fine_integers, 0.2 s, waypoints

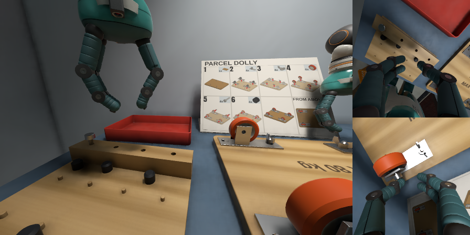R 537 -394 57, -29 2 -96, 44 89 -12, 24, tips 0 -21 146, 12 20 146, -12 20 146. L 371 115 138, 1 0 -100, 47 -88 0, 24, tips 0 21 146, 12 -20 147, -12 -20 146. Base. Camera 191 12 159, 96 12 -25, 13 -99 0
53653,-39350,5716,-6762,-27654,749,2403,0,-2133,14567,1151,1987,14640,-1152,1974,14641,37139,11456,13785,30473,7576,142,2437,0,2144,14581,1151,-2005,14650,-1152,-2001,14621,0,0,0

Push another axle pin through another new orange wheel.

53619,-40337,6233,-6634,-27595,777,2478,0,-2150,14500,1151,2061,14629,-1152,1913,14639,37149,11452,13777,30431,7562,298,2434,0,2191,14515,1151,-2075,14658,-1152,-2005,14628,-45,-7,0
